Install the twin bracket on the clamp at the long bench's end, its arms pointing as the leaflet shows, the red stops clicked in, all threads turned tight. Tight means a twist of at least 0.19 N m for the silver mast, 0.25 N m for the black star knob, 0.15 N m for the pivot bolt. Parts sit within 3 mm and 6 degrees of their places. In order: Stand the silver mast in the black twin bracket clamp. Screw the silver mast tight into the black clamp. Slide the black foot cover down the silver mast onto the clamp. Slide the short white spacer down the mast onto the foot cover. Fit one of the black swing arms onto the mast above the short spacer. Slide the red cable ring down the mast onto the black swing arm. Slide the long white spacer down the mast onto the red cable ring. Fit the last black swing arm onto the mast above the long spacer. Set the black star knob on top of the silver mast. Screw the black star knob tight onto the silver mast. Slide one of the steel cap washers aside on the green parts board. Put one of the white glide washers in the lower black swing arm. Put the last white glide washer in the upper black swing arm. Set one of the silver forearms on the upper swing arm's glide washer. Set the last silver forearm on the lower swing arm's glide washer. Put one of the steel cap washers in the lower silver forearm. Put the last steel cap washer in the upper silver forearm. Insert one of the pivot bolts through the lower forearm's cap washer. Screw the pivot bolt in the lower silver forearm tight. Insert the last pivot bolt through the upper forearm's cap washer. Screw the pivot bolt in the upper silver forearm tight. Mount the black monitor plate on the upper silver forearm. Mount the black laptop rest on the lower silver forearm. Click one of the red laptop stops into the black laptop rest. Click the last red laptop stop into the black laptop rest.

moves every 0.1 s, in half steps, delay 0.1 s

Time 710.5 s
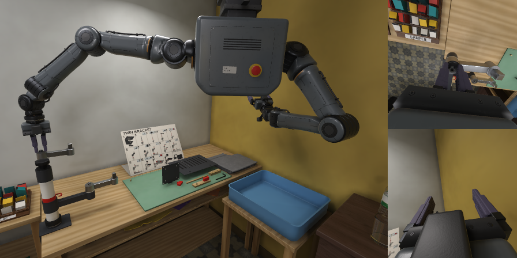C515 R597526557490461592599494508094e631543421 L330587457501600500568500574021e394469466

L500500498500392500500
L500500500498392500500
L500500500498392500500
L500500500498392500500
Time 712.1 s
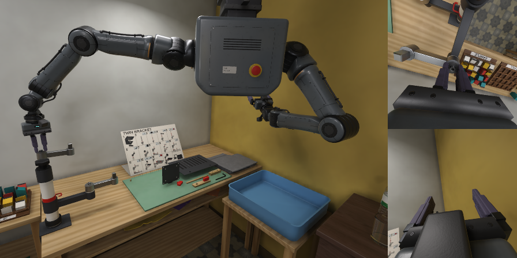C515 R597526557490461592599494508094e631543421 L330587457500600500436500423021e395471453

L500500500500438500500
L500500500500478498500
hold
hold
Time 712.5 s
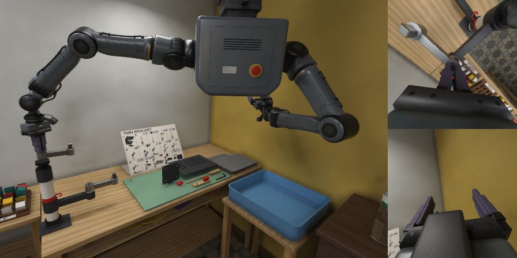C515 R597526557490461592599494508094e631543421 L330586456501600500470500405011e396473451

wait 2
L500500502500546500500
L500500502500592500500
L500500502502608500500
L500500502502608500500
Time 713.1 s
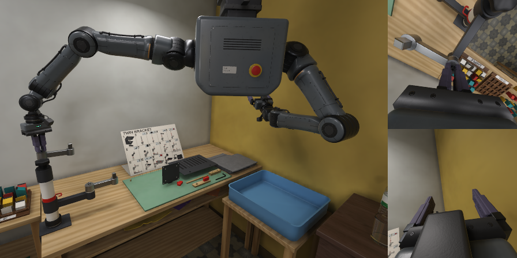C515 R597526557490461592599494508094e631543421 L330586457501600500440500420011e395472453

L500500500502608500500
L500500500502608500500
L500500500500608500500
L500500500500608500500
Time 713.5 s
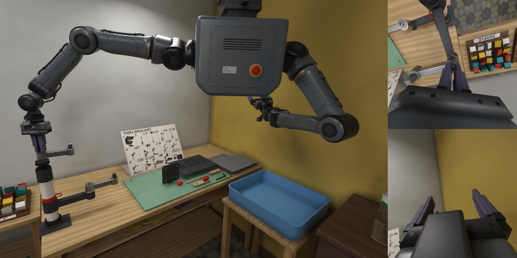C515 R597526557490461592599494508094e631543421 L330587457501600500400501490011e395470456

L500500500502608500500
L500500500502606500500
L498500500500606500500
L498500500500608502500
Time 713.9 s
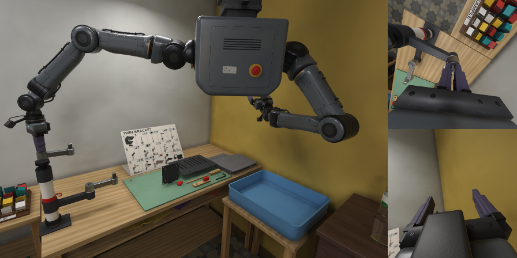C515 R597526557490461592599494508094e631543421 L330587457501600500425501566011e395469460

L498500500502608501500
L498500500502608500500
L499500502502608500500
L499500502502608500500
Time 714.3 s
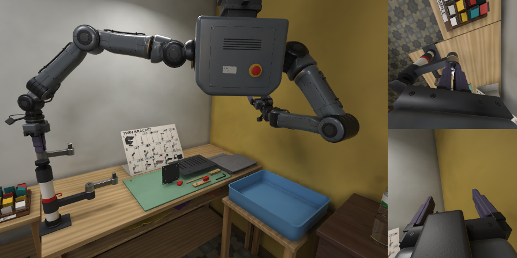C515 R597526557490461592599494508094e631543421 L330587456501600499498501600011e395469463

L499500502502608500500
L499500502502608501500
L499500502502608501500
L499500502502608500500
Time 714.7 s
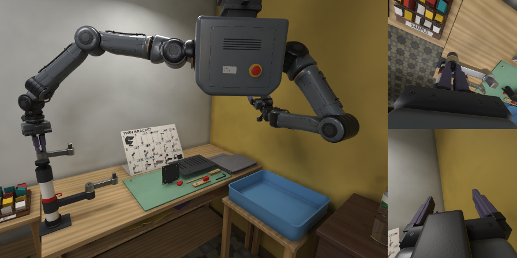C515 R597527557490461592599494508094e631543421 L330587456501600499572500569011e394470466

L499500502502608500500
L499500502502608500500
L499500502502608500500
L500500502502608500500
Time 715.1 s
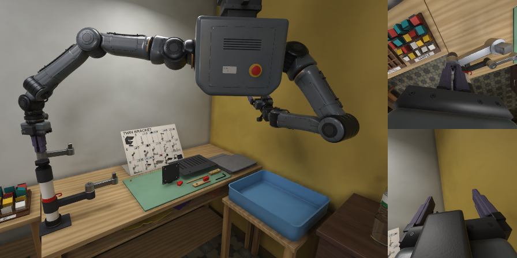C515 R597527557490461592599494508094e631543421 L330587456500600499599500484011e394472470

L500500502502608500500
L500500502500608500500
L500500502500608500500
L500500502502608500510
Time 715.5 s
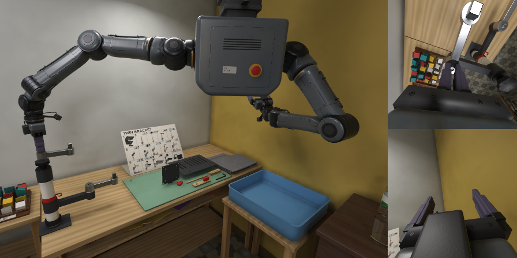C515 R597527557490461592599494508094e631543421 L330587456500600499555499417011e394473472

L500500502502608500500
L500500502502600500500
L500500502500562500500
hold
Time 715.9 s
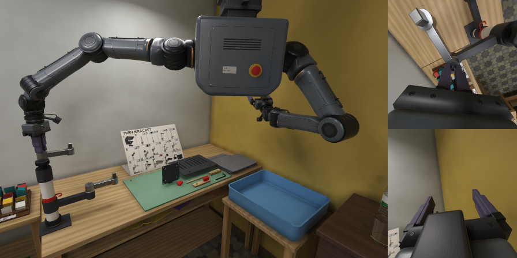C515 R597526557490461592599494508094e631543421 L330587457500600500489500401021e394475473

L500502500500502500500
hold
hold
hold
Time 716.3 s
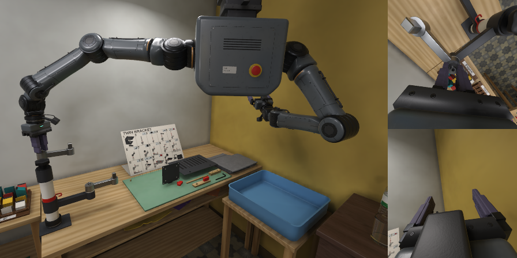C515 R597526557490461592599494508094e631543421 L330587457500600500479500402021e394475473

L500500498500454500500
L500500498500408500500
L500500500500392500500
L500500500500392500500
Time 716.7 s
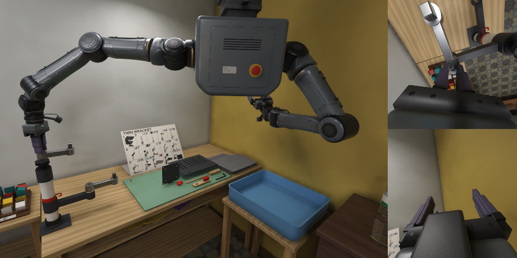C515 R597526557490461592599494508094e631543421 L330587457500600500524500403021e394475472

L500498500500392500500
L500500500500392500500
L500500500498392500500
L502500500498392499500
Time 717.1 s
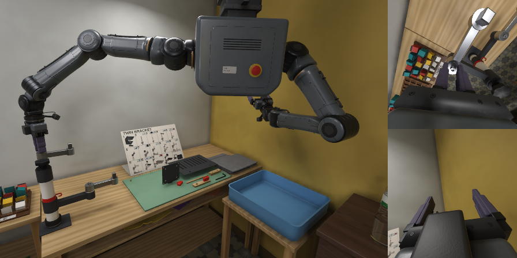C515 R597526557490461592599494508094e631543421 L330587457500600500587500451021e394473470

L500498500500392500500
L500500500500392500500
L500500500500392500500
L500500500498392500500
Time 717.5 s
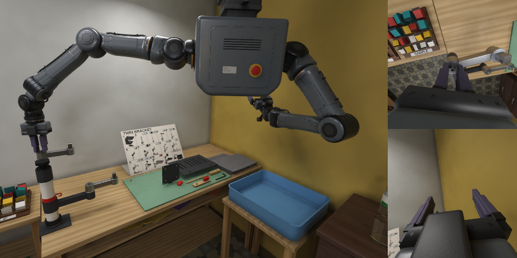C515 R597526557490461592599494508094e631543421 L330587457501600500595499531021e394471468

L500500500498392500500
L500500500498392500500
L498500500500392500500
L498500500500394500500
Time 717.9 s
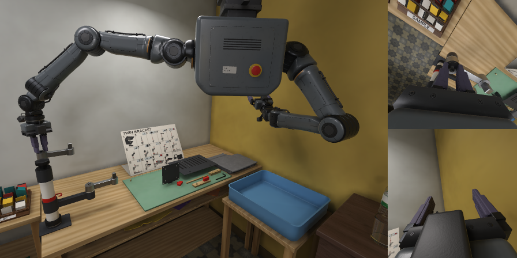C515 R597526557490461592599494508094e631543421 L330587457501600500532500595021e394470465

L500500500498392500500e503494479
L500500500498392500500
L500500500500392500500
L500500500498392500500
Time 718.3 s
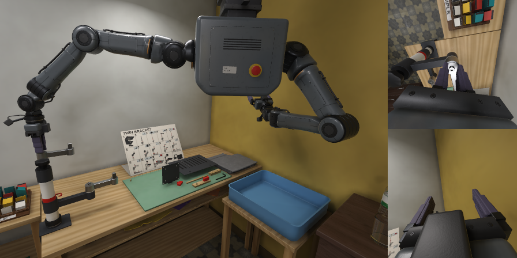C515 R597526557490461592599494508094e631543421 L330587457501600500462500592021e395469461

L500500500498392500500
L500500500500394500500
L500500500500392500500
L500500500498392500500
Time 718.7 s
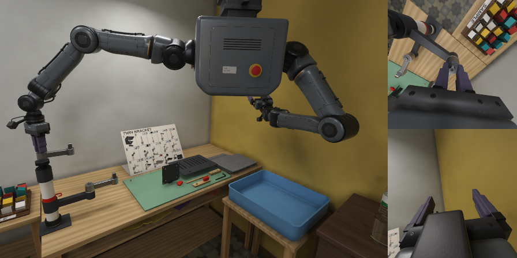C515 R597526557490461592599494508094e631543421 L330587457501600500406501535021e395470458

L500500500498392500500
L500498500500392500500
L498498500500394500500
L500500500500394500479
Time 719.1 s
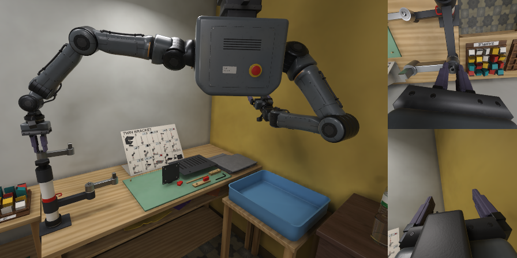C515 R597526557490461592599494508094e631543421 L330587456500600500411501455021e395471454

L500502502500392500500
L500500500498400500500
L500500500500438500500
L500500500500478500500
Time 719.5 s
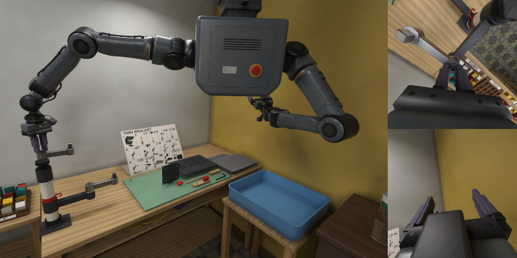C515 R597526557490461592599494508094e631543421 L330587457500600500466500406014e396473451

hold
hold
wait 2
L500500502500546498500
L500500502500592498500
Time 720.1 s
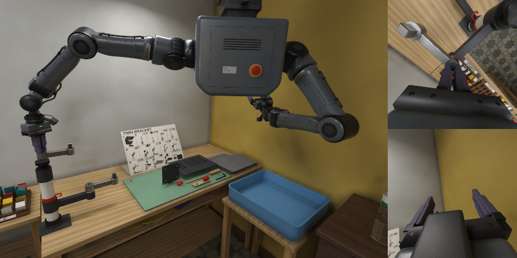C515 R597527557490461592599494508094e631543421 L330587456500600500466500406012e396473452

L500500502502608500500
L500500500502608500500
L500500500502608500500
L500500500500608500500
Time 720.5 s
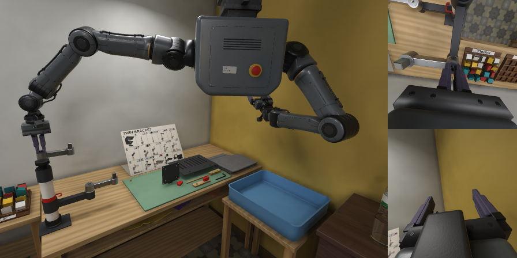C515 R597526557490461592599494508094e631543421 L330587457501600500408501460012e395471455

L500500500500608500500
L500500500502608500500
L500500500502608500500
L500500500500608500500
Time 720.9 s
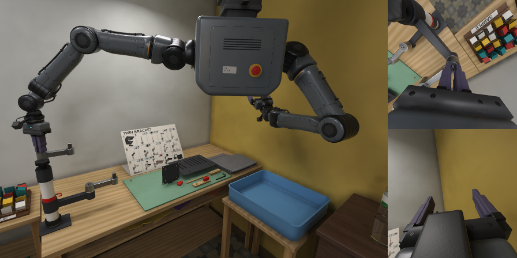C515 R597526557490461592599494508094e631543421 L330587457501600500409501541012e395469458

L498500500500608500500
L498500500502608500500
L498500500502606501500
L498500500502608501500
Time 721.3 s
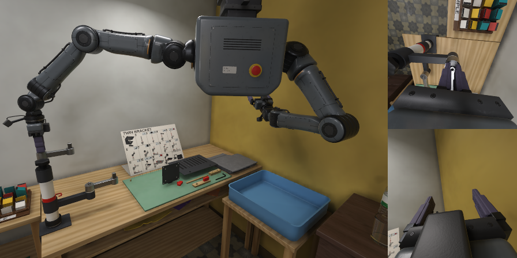C515 R597526557490461592599494508094e631543421 L330587456501600500468501595012e395469462

L498500500502608501500
L499500502502608500500
L499500502500608500500
L499500502502608501500
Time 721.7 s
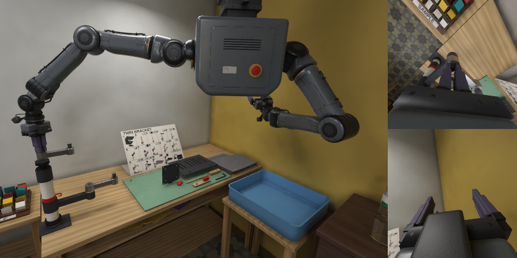C515 R597527557490461592599494508094e631543421 L330587456501600499538500592012e394469464

L499500502502608500500
L499500502502608500500
L499498502502608500500
L499498502502608500500
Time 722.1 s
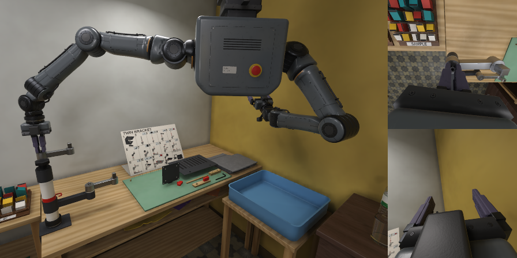C515 R597527557490461592599494508094e631543421 L330587456501600499594500535012e394470467

L499498502502608500500
L499498502502608500500
L499498502502608500500
L500498502502608500500
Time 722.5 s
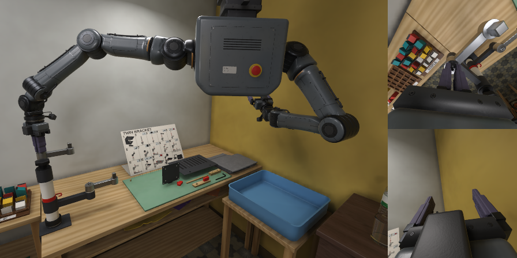C515 R597526557490461592599494508094e631543421 L330587456500600499589499455012e394472470

L500498502502608500500
L500498502502608500510
L500498502500610500509
L500498502500602500500
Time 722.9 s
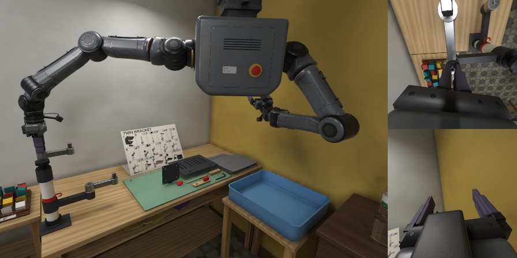C515 R597526557490461592599494508094e631543421 L330587456500600500528500404012e394474472

L498498500500564500500
L500500498
hold
hold
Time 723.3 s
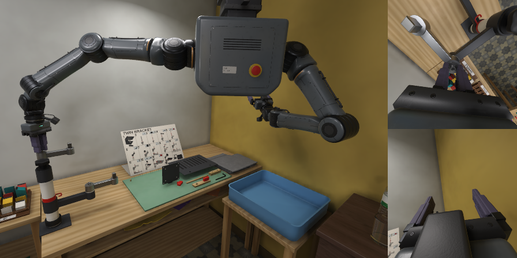C515 R597526557490461592599494508094e631543421 L330587457500600500480500402021e394475473

L500500500500500500500
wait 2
L500500498500456500500
L500500498500412500500
L502502500500398500500
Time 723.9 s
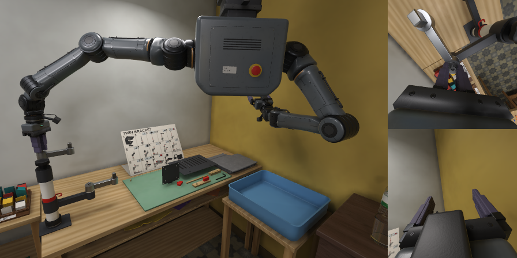C515 R597526557490461592599494508094e631543421 L330587457500600500512500401021e394474472

L500500500500398500500
L500500500500398500500
L500500500500396500500
L500500500498396500500
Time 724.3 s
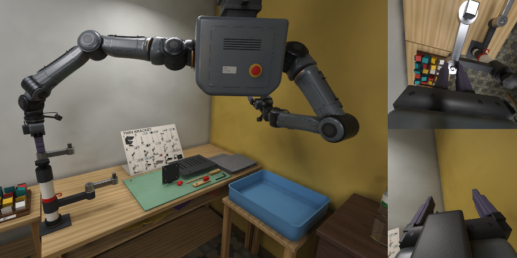C515 R597526557490461592599494508094e631543421 L330587457500600500572500431021e394473471

L500500500498398500500
L500500500500398500500
L500500500500396500500
L500500500500398500500
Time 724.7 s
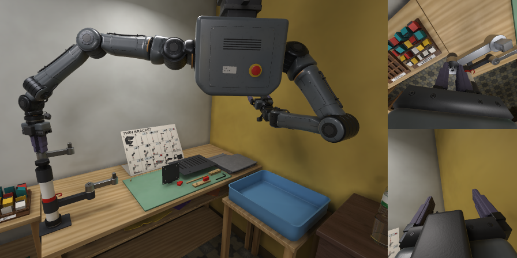C515 R597526557490461592599494508094e631543421 L330587456501600500599499512021e394471468

L500500500498398500500
L500500500498398500500
L500498500500398500500
L500498500500396500500
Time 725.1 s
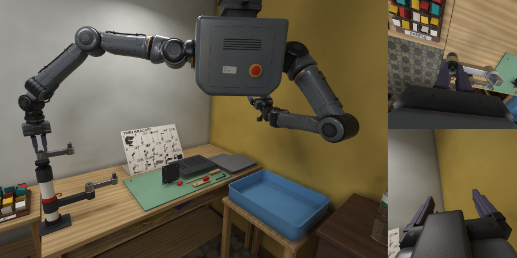C515 R597526557490461592599494508094e631543421 L330587457501600500569500572021e394470466

L498500500498396500500
L500500500498398500500
L500500500500398500500
L500500500500398500500
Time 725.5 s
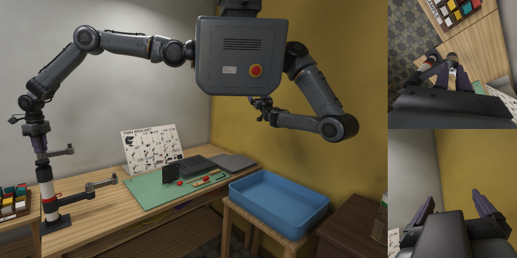C515 R597526557490461592599494508094e631543421 L330587457501600500498500600021e395469464

L500500500498398500500
L500500500498396500500
L500500500500396500500
L500500500500398500500
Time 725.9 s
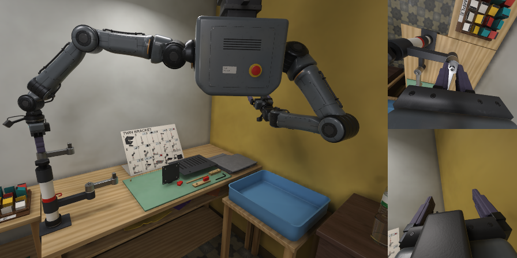C515 R597526557490461592599494508094e631543421 L330587457501600500428501569021e395469460

L500500500498398500500
L500500500498398500500
L500500500500398500500
L498500500500398500500
